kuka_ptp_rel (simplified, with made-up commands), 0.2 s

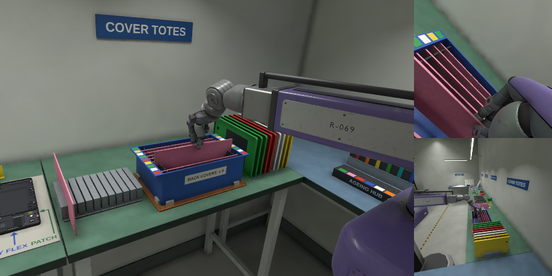R joints -11 86 63 -17 -51 15, 692 94 151, 0 -14 -99, 100 0 0, 0, tips 15 41 121, 24 54 121, 7 54 122, -8 29 64, -17 31 56. Torso joints 691. Base. Camera -21 591 539, 74 -55 -38, -57 -82 9

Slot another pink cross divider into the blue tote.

PTP_REL {A1 -0.24, A2 -2.74, A3 -8.5, A4 -2.72, A5 5.48, A6 2.96}
